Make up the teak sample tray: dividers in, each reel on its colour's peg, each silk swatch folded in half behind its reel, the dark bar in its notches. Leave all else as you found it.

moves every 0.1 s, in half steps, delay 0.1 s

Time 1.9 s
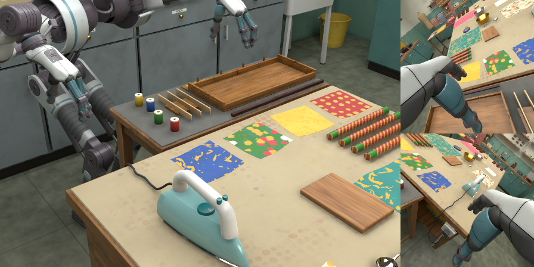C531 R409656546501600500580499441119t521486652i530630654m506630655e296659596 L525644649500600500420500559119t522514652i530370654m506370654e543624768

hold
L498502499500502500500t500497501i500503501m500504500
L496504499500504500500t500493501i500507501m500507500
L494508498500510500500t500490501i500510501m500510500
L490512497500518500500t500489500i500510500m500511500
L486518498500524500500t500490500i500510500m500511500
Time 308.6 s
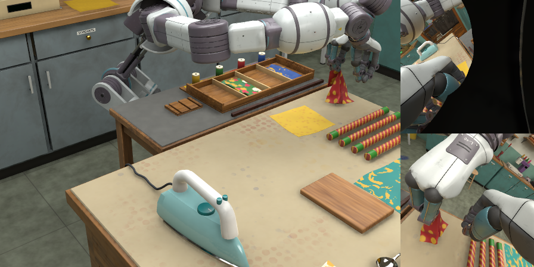C531 R634672632501600501584499555000t521550653i530564655m506562654e505625588 L619671656499600499584501555000t522449652i530432654m506437652e605652764

Rt500500499 L499502502
Rt500501499i500499499 L497504503
L493506508
Rt501502500 L490510512
Rt501503500i500498500 L489512515
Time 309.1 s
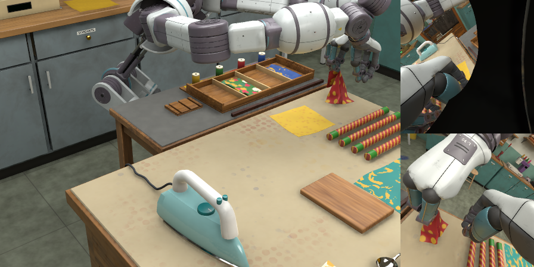C531 R634672632501600501584499555000t521549652i530564654m506563654e505625588 L618672657500600499584501555000t522449652i530432654m506437652e606653766

L486516517
L486516517
L486518517
L489518515
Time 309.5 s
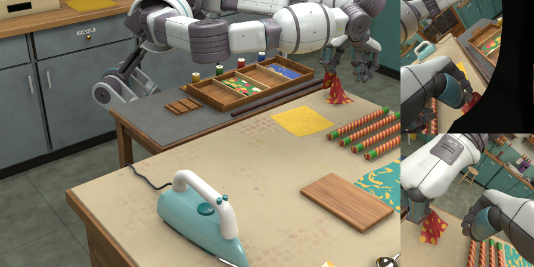C531 R634672632501600501584499555000t521549653i530564655m506563654e505625588 L616675660500600499584500555000t522449652i530432654m506437652e607657771

L488518513
L488518513
L489520515
L489520515
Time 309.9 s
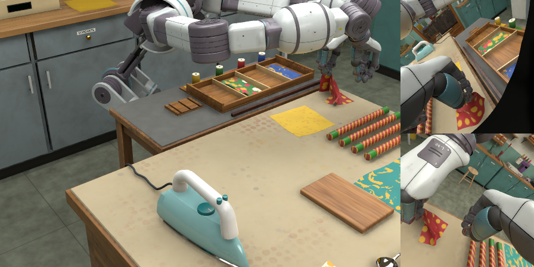C531 R634672632501600501584499555000t521549653i530564655m506563654e505625588 L613679663500600499584500555000t522449652i530432654m506437652e607661775

L489520513
L488520513e502510520
L489520513
L489520513
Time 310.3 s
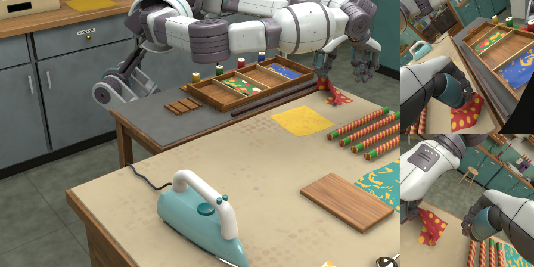C531 R634672632501600501584499555000t521549653i530564655m506563654e505625588 L611684666500600500584500555000t522449652i530432654m506437652e608663779

L490522512
L490522512
L490520512
L490522512
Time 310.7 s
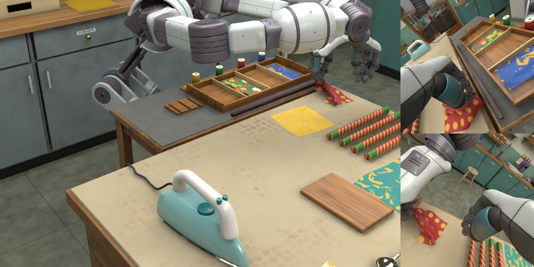C531 R634672632501600501584499555000t521549653i530564655m506563654e505625588 L609688668500600499584501555000t522449652i530432654m506437652e608667782

L490522512
L493520510
L493516508
L496514507
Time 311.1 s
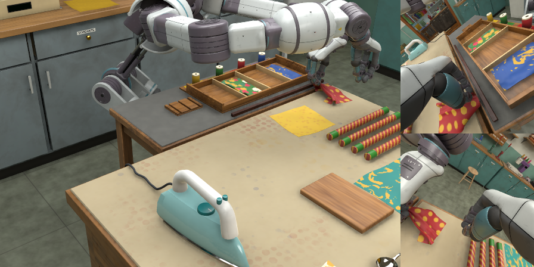C531 R634672632501600501584499555000t521549653i530564655m506563654e505625588 L607692671500600499584501555000t522449652i530432654m506437652e608670785

L496508505
L497504501
hold
hold
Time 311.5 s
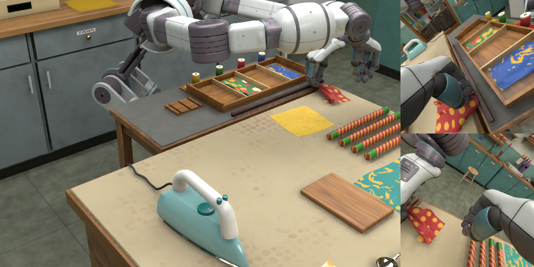C531 R634672632501600501584499555000t521549653i530564655m506563654e505625588 L606694671500600499584501555000t522449652i530432654m506436652e607671786

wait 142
R499502502t501502499
R498506508t501497500i499503500m500505501
R494512513500502500500t501491501i500510501m500512501
R492518518t500489500i500514500m500514500
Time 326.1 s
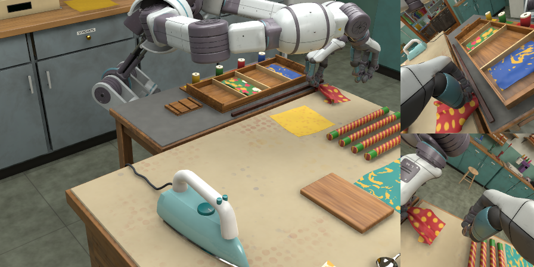C531 R634673633501600501584499555001t521546653i530567655m506568654e505625588 L606694671500600499584501555000t522449652i530432654m506436652e607671786

R488522524500502500500t500491500m500511500
R487526527500502500500t500495500
R487528527
R489528530500502500500
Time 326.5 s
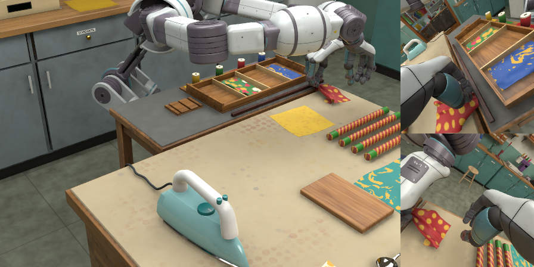C531 R631678638501600500585499553021t521538653i530578655m506579654e504625587 L606694671500600499584501555000t522449652i530432654m506436652e607671786

R489526530500504500500
R487526527
R487528527500502500500
R490530526500502500500
